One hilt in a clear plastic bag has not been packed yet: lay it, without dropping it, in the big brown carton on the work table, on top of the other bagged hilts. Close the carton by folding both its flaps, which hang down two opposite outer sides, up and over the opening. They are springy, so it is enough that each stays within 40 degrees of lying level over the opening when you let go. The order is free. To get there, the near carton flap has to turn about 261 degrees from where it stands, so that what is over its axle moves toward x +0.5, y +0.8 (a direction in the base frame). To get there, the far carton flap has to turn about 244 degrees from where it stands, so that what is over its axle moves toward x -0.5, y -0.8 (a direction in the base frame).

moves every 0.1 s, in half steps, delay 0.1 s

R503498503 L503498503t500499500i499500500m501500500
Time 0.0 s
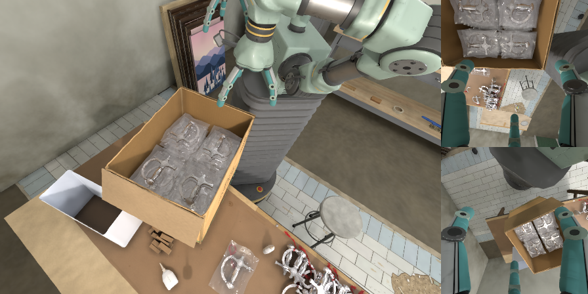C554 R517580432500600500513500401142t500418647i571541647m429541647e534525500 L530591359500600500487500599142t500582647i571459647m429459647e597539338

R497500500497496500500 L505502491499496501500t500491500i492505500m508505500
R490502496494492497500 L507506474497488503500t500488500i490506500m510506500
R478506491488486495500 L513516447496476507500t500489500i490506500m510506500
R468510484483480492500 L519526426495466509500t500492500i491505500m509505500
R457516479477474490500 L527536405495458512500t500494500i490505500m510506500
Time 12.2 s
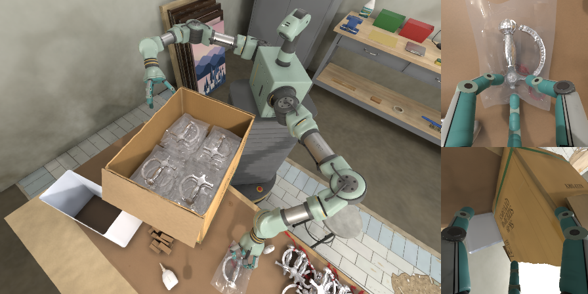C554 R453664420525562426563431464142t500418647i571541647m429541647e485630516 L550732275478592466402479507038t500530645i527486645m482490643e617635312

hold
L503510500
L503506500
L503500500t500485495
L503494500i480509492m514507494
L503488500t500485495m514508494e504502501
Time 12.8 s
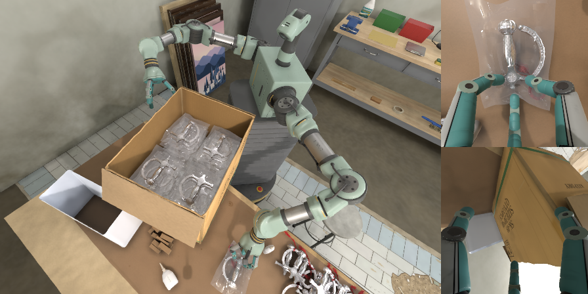C554 R453664420525562426563431464142t500418647i571541647m429541647e485630516 L550731275478592467402480507037t500529645i526487645m481490643e617635312

L503482500i481509492m515508493e509504502
L503474503t500486495i481510492m516509492e510498504
L502466504t500487495
L502470504i482510492m517509491
Lt500487495
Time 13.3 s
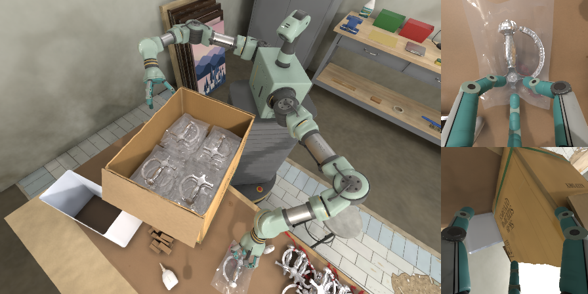C554 R453664419525563426563432464142t500418647i571541647m429541647e485630516 L550728275479592467402481507031t500525645i522488645m481490645e619634313

L501490501i483509492m517509491
Lt500491497i484507493m517508492
L501496501t500492498i483506493m518508492
hold
Lt500491496i483505492m517508491
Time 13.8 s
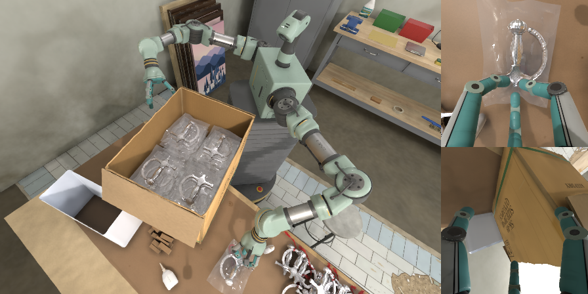C554 R453664420525563426563432464142t500418647i571541647m429541647e485630516 L550726275479592467402481507020t500517643i518494644m484492644e620634313

L500496503499500501500t500490496i482506492m519509491
Lm519509490
hold
Lt500490495i482505491m519510489
Lt500489495i482505492
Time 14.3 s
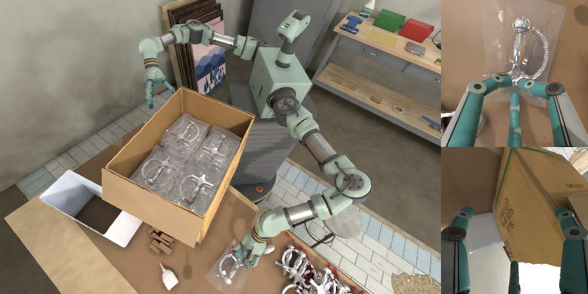C554 R453664420525563426563432464142t500418647i571541647m429541647e485630516 L550726275479592467402480507018t500517644i517496644m485492645e620634313

hold
Lm519510489
Lt500489495m519510489
Li484505492
Lt500488494
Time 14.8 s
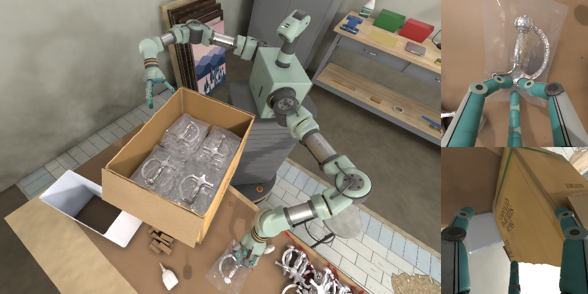C554 R453664420525563426563432464142t500418647i571541647m429541647e485630516 L550726275479592467402480507014t500516645i514497643m486493645e620634313

Li485504492m517510489
Lt500489495
Li485504492m512508492
Lm510507494
L503496503i486504493
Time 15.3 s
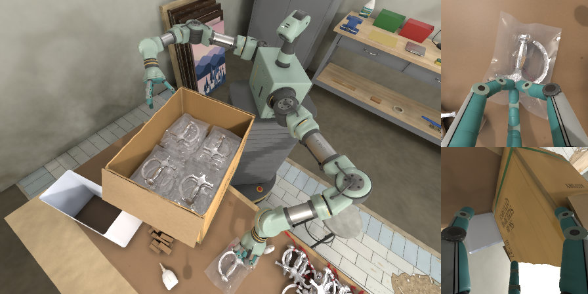C554 R453664420525563426563432464142t500418647i571541647m429541647e485630516 L550726275479592467402480507002t500512643i510498642m496496641e620634313

L503490503t500492496i488503494m509506495
L501482501
L501466501i489503494m508506495
L503450503t500493497
L502430504
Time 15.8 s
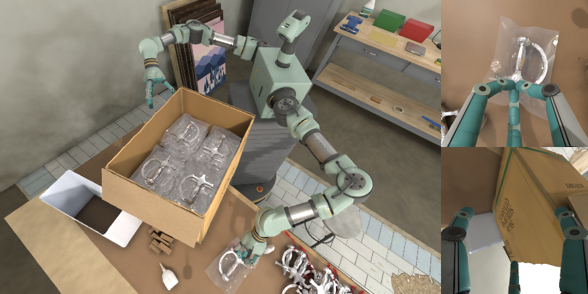C554 R453664420525563426563432464142t500418647i571541647m429541647e485630516 L550723275479592467402480507000t500511643i509498643m497497642e621633313

L502414504
L499396504t500492496e522478512
L499382504e519478512
L497368506500502500500i489506494
L498358509500504500500
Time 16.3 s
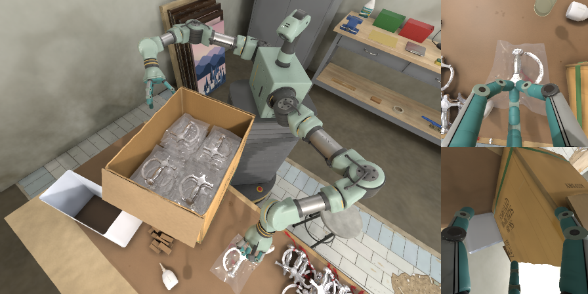C554 R453664420525563426563432464142t500418647i571541647m429541647e485630516 L550704276479592467402480507001t500511644i508495644m497497642e626627316

L495350512500506500500i488506493m508506495
L493344513500508500500e501458511
L491342516500510500500e490460508
L489340517500512500500m508507494
L488340519501512499500
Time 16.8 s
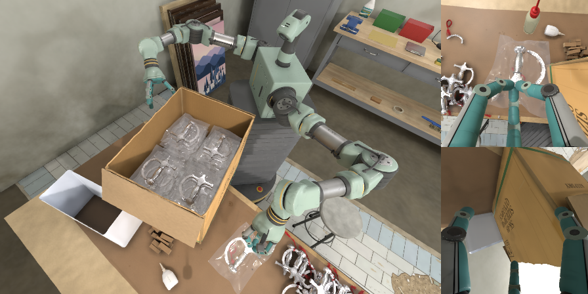C554 R453664420525563426563432464142t500418647i571541647m429541647e485630516 L548671278478592468403481512000t500510644i509496645m497497643e628618320

L485340522500512500500
L481340526500512500500
L479342529500512500500
L477344534500512500500
L475344537500512500500
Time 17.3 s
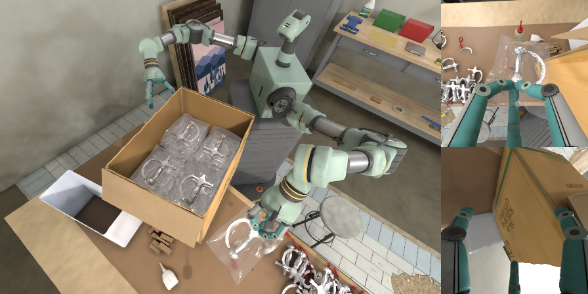C554 R453664420525563426563432464142t500418647i571541647m429541647e485630516 L545636282476593471404482521000t500510644i509496644m497497643e622601324

L471346541499512501500e438408547
L467348545500512500500
L463354553501512501500
L457358559500512500500e413424556
L451366569499512501500e406440547
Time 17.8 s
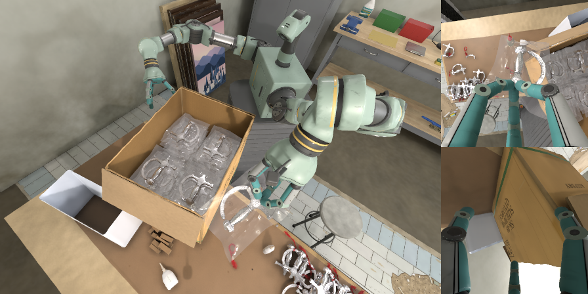C554 R453664420525563426563432464142t500418647i571541647m429541647e485630516 L537602291475593474406483529000t500510644i509496644m497497643e608579336

L445376577500512500500e397450547
L439394585501512501500e399454554
L435414592500510500500e402466548
L430442604500510500500e418484531
L424470612500512500500e433498514
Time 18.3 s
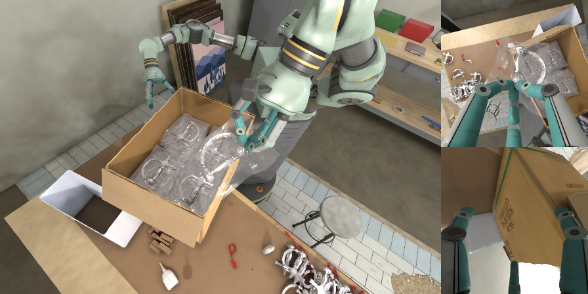C554 R453664420525563426563432464142t500418647i571541647m429541647e485630516 L524576308472593477409483538000t500510644i509496644m497497643e587567348

L426508614501512501500e454510494
L428542611501512501500e471522476
L439576602501512501500m509506494e479536451
L449598594500512500500e479550437
L460618582500512500500t500491496
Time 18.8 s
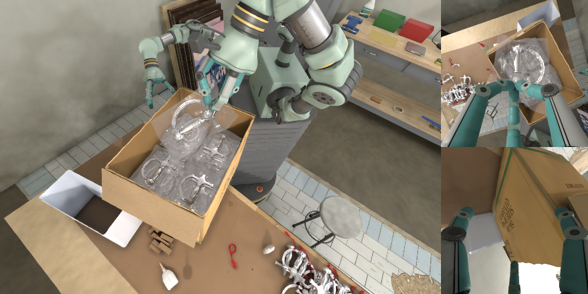C554 R453664420525563426563432464142t500418647i571541647m429541647e485630516 L506580333471593479413483546000t500510644i508496644m497497643e578569346

L468630571503512500500
L477640560503512500500i488506493
L485644552503512500500i487504493m510506494
L492648544503512500500
L497648538503510500500t500493496m510507493e475582444
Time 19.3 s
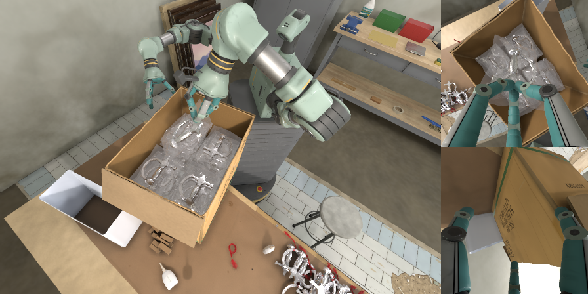C554 R453664420525563426563432464142t500418647i571541647m429541647e485630516 L498610348470594482417484554000t500508644i508498644m497497643e574584331

L501646531t500505503i503496502m494498503e477580451
L505610521501504501500t500501503e483562465
L505558513
Lt500497501
L503498503t500495500
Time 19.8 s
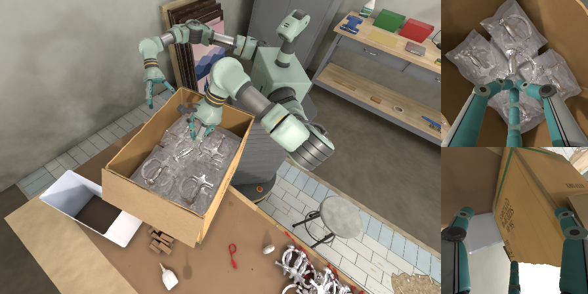C554 R453664419525563426563432464142t500418647i571541647m429541647e485630516 L498638354469594485420483557005t500510647i511494646m492495646e571599321

Lt500495500
Lt500495500
Lt500495500
Lt500497498i498501499m503502498
L502496504t500493496i491505496m510506495
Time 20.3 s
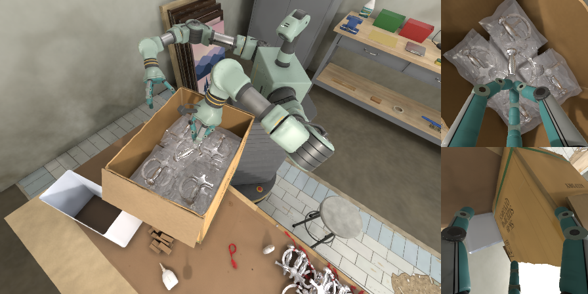C554 R453664420525563426563432464142t500418647i571541647m429541647e485630516 L498638354469594485420483558003t500504647i511494646m490494647e571599321

Lt500488492i485509491m516510490
Lt500487492i484509490m517511489
hold
hold
hold
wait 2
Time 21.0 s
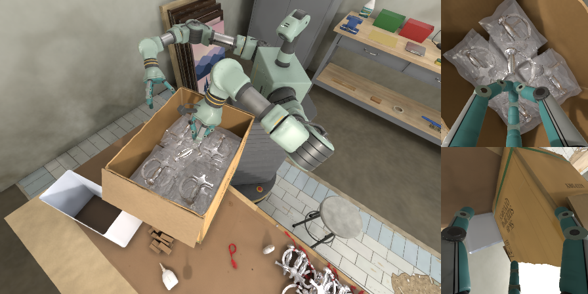C554 R453664420525563426563432464142t500418647i571541647m429541647e485630516 L498638354469594485420483558000t500503646i507495645m494494646e570599321

hold
hold
hold
hold
hold
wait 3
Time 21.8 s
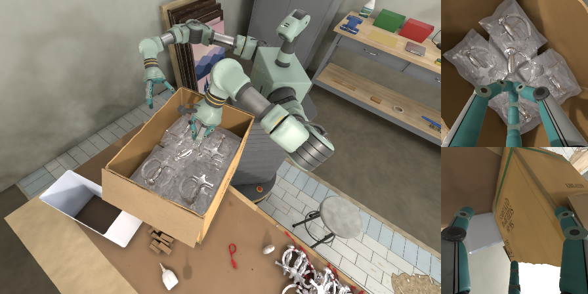C554 R453664420525563426563432464142t500418647i571541647m429541647e485630516 L498638354469594485420483558000t500503646i507495645m494494646e570599321

hold
L503498503
hold
hold
Lt500490495i490507494m512509493
